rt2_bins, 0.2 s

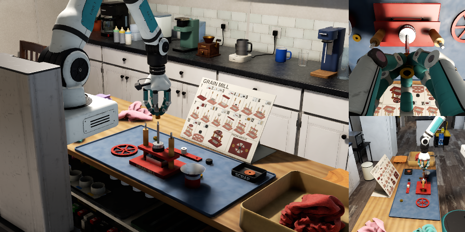R 514 45 244, 0 0 -100, 86 52 0, 13, tips 0 -14 146, 14 -5 147, 8 12 147, -9 12 146, -13 -4 147. Base. Camera -710 -1021 804, 73 59 -34, 63 -78 0

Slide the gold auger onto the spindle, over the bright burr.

0 128 128 120 128 128 128 254 128 128 128 128 128 128 128 128 128 128 128 128 128 128 128 128 128 128
